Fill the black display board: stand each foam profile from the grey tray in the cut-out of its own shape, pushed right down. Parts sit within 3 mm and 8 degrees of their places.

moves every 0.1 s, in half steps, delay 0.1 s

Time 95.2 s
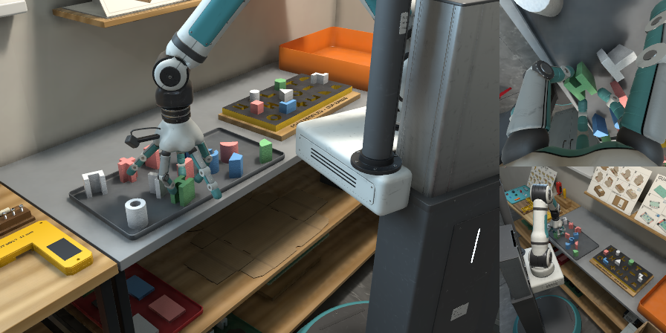C530 R460650495500600500548500588055t500465647i612464630m521529647r479528647l387463629e533516498

hold
Rt500503500m499498500r502498500
Rt500506500m497495500r503495500
Rt500506500m497495500r503495500
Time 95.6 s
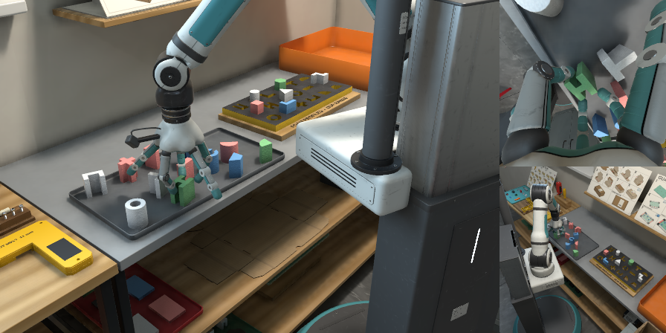C530 R460650495500600500548500588053t500466647i612464630m520528647r480528647l387463629e534516498

Rt500506500m496495500r504495500
Rt500501500m498498500r504495500
Rt500503498i499500501m498498498r502498498l502500502
R502498501i497501503r501498498l504501504
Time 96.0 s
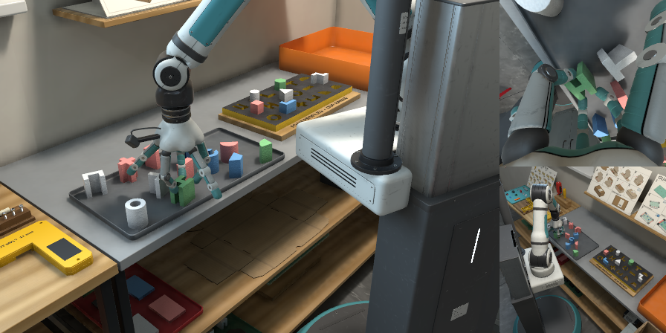C530 R460650495500600500548500588044t500470647i612464630m517524647r483524648l387463629e534516498

R502488501i496501504m500499499l505502505
R502476501i497501502m500499500l503501503
R503460499
R503446499
